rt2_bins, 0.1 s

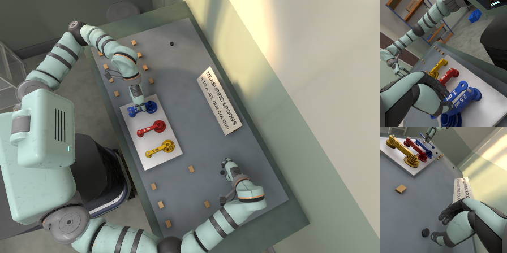R 693 -283 74, -1 1 -100, 26 97 0, 25, tips 13 20 104, 18 58 105, 3 58 105. L 488 97 92, 0 0 -100, 0 100 0, 9, tips 12 -29 105, 17 -50 105, 3 -51 105. Base. Camera 478 -265 898, 19 24 -95, 90 -42 8

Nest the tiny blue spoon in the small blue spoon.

0 128 128 126 128 128 128 174 128 128 128 128 128 128 128 128 128 128 128 128 128 128 128 255 128 128 128 128 128 128 128 128 128 128 128 128
